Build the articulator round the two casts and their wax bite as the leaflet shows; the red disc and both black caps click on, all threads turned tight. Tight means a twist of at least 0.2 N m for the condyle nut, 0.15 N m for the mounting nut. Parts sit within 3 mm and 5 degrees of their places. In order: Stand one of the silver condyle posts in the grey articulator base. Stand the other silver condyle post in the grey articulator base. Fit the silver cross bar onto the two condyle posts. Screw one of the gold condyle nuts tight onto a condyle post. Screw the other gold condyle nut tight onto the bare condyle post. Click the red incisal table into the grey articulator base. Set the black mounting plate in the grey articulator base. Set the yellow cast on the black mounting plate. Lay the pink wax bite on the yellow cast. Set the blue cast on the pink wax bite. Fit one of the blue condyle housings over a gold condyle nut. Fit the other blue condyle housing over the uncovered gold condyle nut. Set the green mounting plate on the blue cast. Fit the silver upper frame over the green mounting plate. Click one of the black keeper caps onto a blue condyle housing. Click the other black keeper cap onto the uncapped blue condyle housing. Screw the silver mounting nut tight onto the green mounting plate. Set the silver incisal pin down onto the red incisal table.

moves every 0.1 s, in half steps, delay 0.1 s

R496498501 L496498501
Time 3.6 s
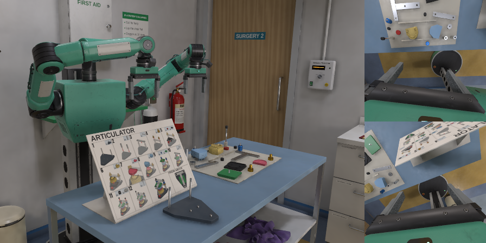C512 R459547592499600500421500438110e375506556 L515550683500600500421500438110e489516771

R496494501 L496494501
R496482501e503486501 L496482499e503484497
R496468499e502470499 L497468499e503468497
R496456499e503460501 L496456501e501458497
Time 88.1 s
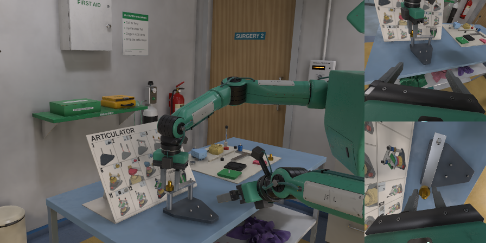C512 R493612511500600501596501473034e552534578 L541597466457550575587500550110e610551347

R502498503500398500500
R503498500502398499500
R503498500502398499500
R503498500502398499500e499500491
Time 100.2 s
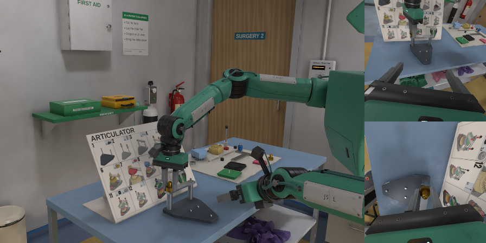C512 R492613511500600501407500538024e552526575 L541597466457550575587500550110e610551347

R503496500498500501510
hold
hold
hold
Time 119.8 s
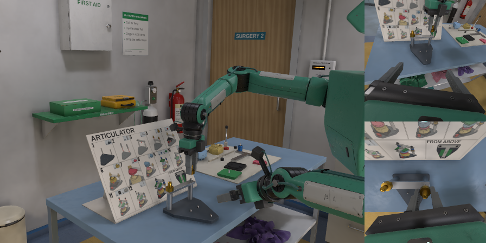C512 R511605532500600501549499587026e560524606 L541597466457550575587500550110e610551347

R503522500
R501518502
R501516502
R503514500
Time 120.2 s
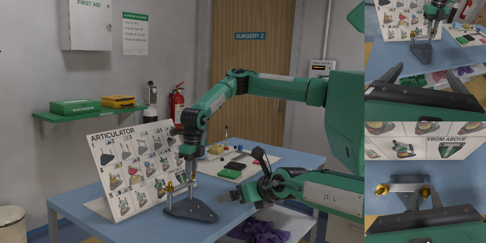C512 R511610532500600501549499587026e560527606 L541597466457550575587500550110e610551347

hold
R503502500
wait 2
R503502500500544500500e498494494
R503502500498590501500
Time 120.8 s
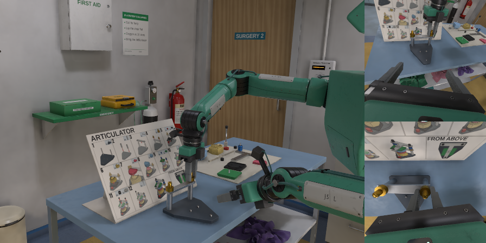C512 R511612532500600501550499587026e560528605 L541597466457550575587500550110e610551347

R503502500500606503500
R503502500498606501500
R503500500498608501500
R501500502500608500500e498494494
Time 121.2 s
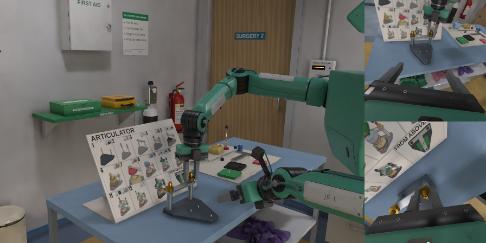C512 R511612532500600501595500531026e560526605 L541597466457550575587500550110e610551347

R504500502498608501500
R504500502498606501500e498492494
R504500502500606500500
R506500501500606500500
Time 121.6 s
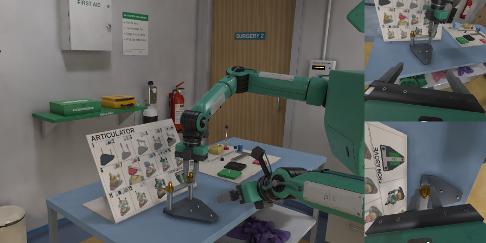C512 R510612532500600500592500461024e559524604 L541597466457550575587500550110e610551347

R506500501498606501500
R506500501498606501500e497486490
R506500501500606500500
R507500500500606500500
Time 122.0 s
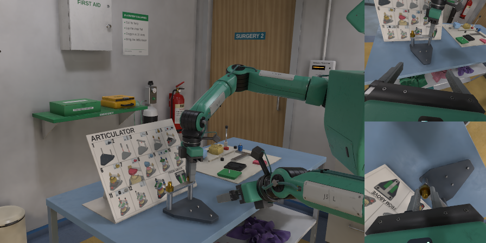C512 R510612532500600500525501403024e559522603 L541597466457550575587500550110e610551347

R507500500498606501500
R506500498498606501500
R506500498498606501500
R506500498498606501500
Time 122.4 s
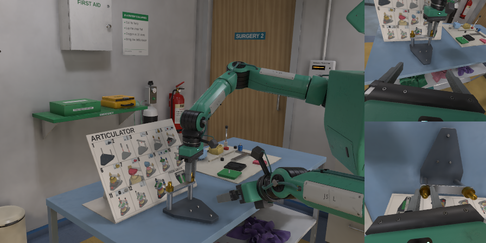C512 R510612532500600501447501415024e559519602 L541597466457550575587500550110e610551347

R505500497498604501500e497486485
R505500497498604501500
R505500497498606501500
R505500497497598502500
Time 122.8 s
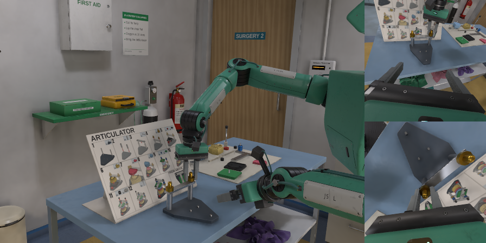C512 R510612533500600502402500480024e559516600 L541596466457550575587500550110e610551347

R504500495497560502500
R502500496498522501500
hold
hold
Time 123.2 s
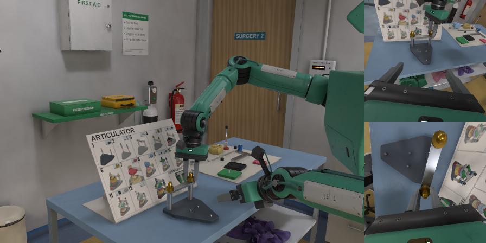C512 R511612533500600501404500528024e559514599 L541596466457550575587500550110e610551347

R502500496498498501510
hold
hold
hold
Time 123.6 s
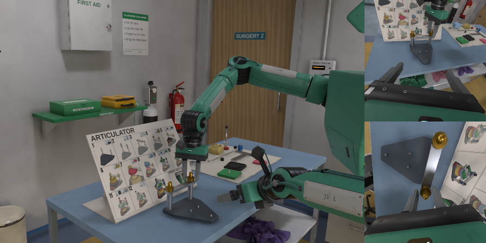C512 R511612532500600501404500528034e559515599 L541597466457550575587500550110e610551347

R502498503500492500500
R502498503500456500500
R504498502500418500500
R503498500500400500500
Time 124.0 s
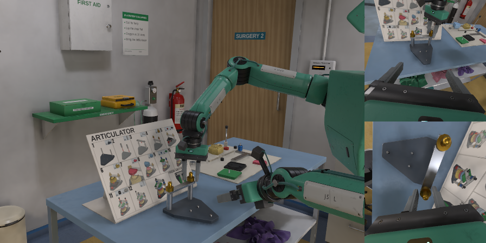C512 R510612532500600501401500513034e559515599 L541596466457550575587500550110e610551347

R501498502502398499500
R502498503502398499500e498512501
R503498500500398500500
R503498500500398500500
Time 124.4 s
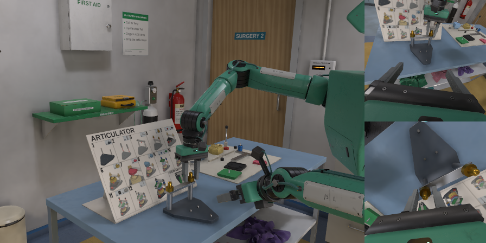C512 R511612532500600501420501440034e559518601 L541597466457550575587500550110e610551347

R502500503500396500500
R502498503500398500500
R501498502502398499500
R503498500502398499500e498508497
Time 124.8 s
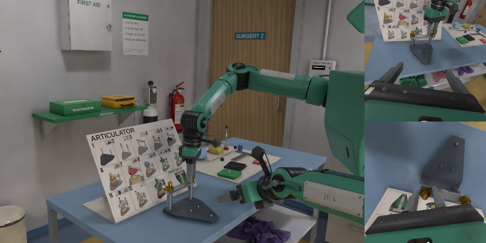C512 R511612532500600501476501403034e559522603 L541597466457550575587500550110e610551347

R503500500500398500500
R501498502500398500500
R502498503500398500500
R502498503500396500500
